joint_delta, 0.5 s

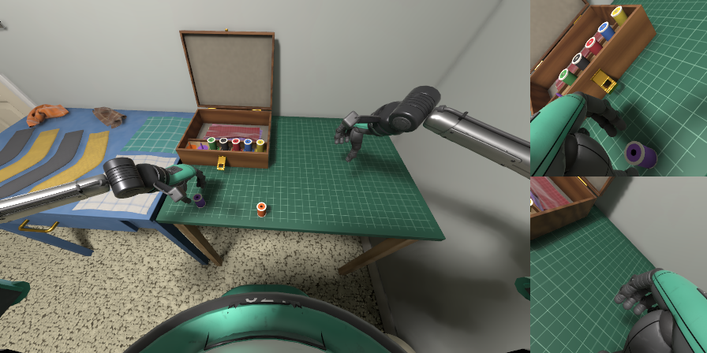R joints 56 67 -56 117 53 -65 42, 504 -239 174, 1 0 -100, 99 14 1, 60, tips 15 9 124, 21 84 125, 4 85 126, -13 85 122, -28 87 110. L joints 50 78 -72 127 43 -44 41, 411 223 76, 1 0 -100, -92 38 0, 46, tips 15 -16 125, 23 -77 125, 7 -77 125, -10 -40 66, -21 -39 60. Torso joints 298. Base. Head 0 48. Camera 109 0 546, 61 0 -79, 0 -100 0

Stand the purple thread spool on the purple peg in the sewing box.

R500500500500500500500499i500500500m500500500r500500500 L488487493487481502505501t500500500i500500500m500500500r500500500l500500500
